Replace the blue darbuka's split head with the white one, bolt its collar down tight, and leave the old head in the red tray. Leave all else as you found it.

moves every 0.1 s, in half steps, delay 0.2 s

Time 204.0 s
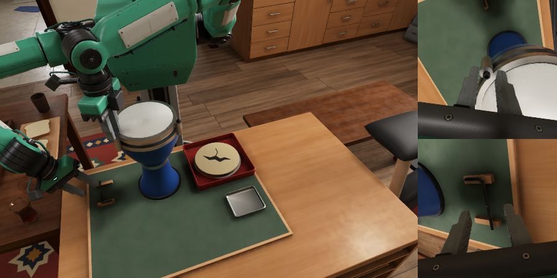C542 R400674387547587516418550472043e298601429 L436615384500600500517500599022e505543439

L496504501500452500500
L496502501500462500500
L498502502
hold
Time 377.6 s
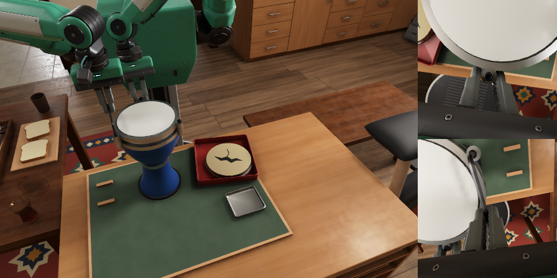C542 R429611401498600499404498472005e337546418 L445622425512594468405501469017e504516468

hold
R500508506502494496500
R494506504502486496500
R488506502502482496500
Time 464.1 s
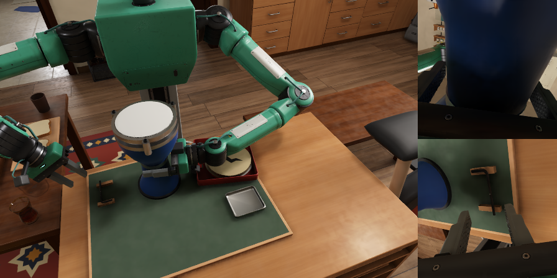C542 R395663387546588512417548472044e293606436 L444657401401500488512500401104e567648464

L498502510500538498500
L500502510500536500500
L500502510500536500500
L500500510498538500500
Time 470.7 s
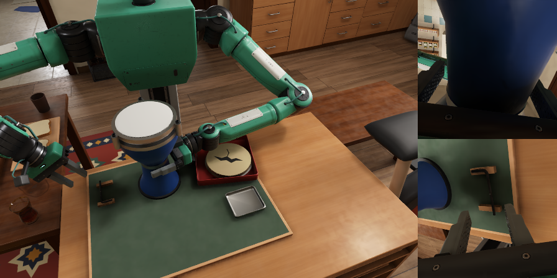C542 R395663387546588512417548472044e293606436 L445656398412500452548500412108e570653472

L543496527
L553492530502502496500
L557484530504504494500
L563474528506510488500
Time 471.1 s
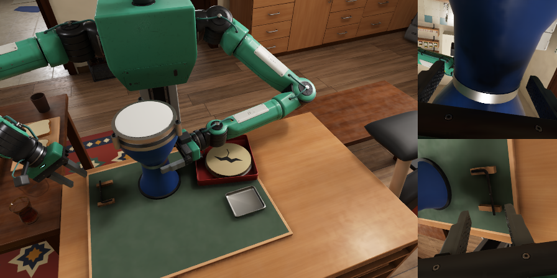C542 R395663387546588512417548472044e293606436 L453656403412500452548500412108e574652478

L565468526509514480500
L565462524509514476500
L561462520511514478500e547372538
L548470516509512482500
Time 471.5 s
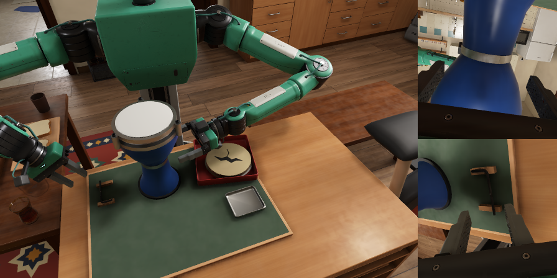C542 R395663387546588512417548472044e293606436 L467650408410512458542500409108e587633484

L528482511506508488500
L510494506
hold
L498500500
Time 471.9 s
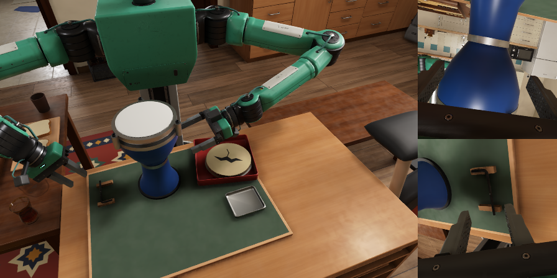C542 R395663387546588512417548472044e293606436 L476645411409523465536500407108e593611487

hold
hold
hold
hold
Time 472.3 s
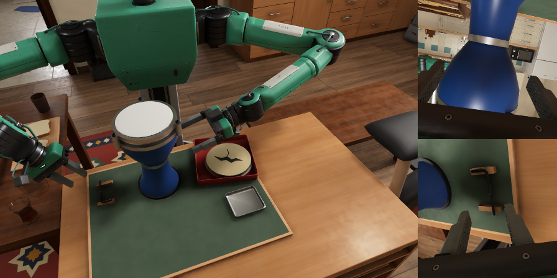C542 R395663387546588512417548472044e293606436 L477645412409524466535501407108e593611488

hold
hold
hold
hold
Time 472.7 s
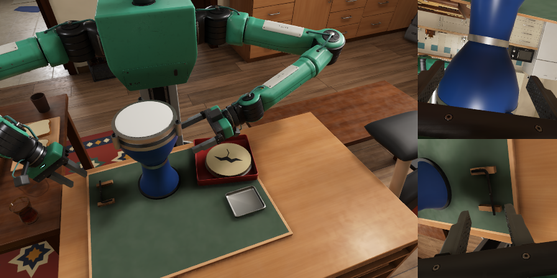C542 R395663387546588512417548472044e293606436 L477645411409524466535500407108e593611488

done
